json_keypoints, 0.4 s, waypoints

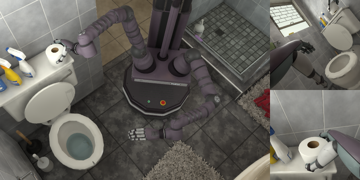R 333 -670 1007, 27 -68 -69, -87 -47 12, 80, tips 15 -4 140, 21 92 142, 4 91 141, -12 89 136, -28 93 121. L 661 -155 687, 9 -72 -69, -9 69 -72, 114, tips 15 25 137, 21 -109 140, 4 -110 140, -13 -110 136, -28 -111 118. Camera 1161 -208 2273, -46 1 -89, -8 99 5
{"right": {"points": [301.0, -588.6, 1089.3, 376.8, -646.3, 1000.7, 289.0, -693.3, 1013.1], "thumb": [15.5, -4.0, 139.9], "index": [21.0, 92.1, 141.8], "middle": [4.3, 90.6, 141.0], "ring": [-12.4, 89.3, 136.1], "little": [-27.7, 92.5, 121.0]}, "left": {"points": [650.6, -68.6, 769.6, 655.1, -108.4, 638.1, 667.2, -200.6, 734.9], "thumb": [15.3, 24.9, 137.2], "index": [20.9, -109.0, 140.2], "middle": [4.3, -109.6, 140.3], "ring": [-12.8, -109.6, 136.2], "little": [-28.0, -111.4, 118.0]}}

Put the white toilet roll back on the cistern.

{"right": {"points": [284.9, -622.7, 1063.9, 351.3, -686.7, 976.1, 274.9, -723.4, 986.6], "thumb": [16.0, 21.0, 139.8], "index": [20.4, 81.8, 141.9], "middle": [5.0, 81.7, 139.9], "ring": [-11.5, 83.5, 135.4], "little": [-27.7, 92.4, 121.1]}, "left": {"points": [650.6, -68.8, 769.6, 655.1, -108.6, 638.1, 667.2, -200.7, 734.9], "thumb": [15.2, 25.6, 137.3], "middle": [4.3, -109.7, 140.2], "ring": [-12.8, -109.8, 136.2], "little": [-27.9, -111.4, 118.1]}}
